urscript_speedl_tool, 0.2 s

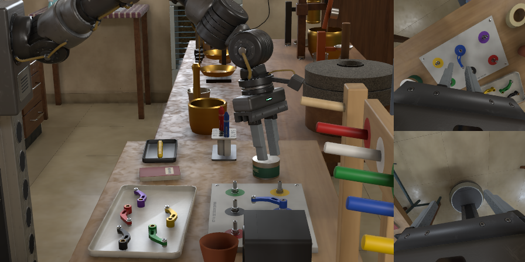R -615 385 1240, 0 100 0, -100 0 -2, 110. L 132 442 1229, 15 98 -15, -70 0 -71, 28. Camera 572, -1 31 95, 100 2 0

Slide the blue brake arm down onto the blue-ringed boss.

speedl(in_tool([0.000, 0.000, 0.000, 0.00, 0.00, 0.00]), a=5) # right
rq_move(0) # right
speedl(in_tool([0.001, 0.001, -0.010, 0.00, 0.00, 0.00]), a=5) # left
rq_move(190) # left
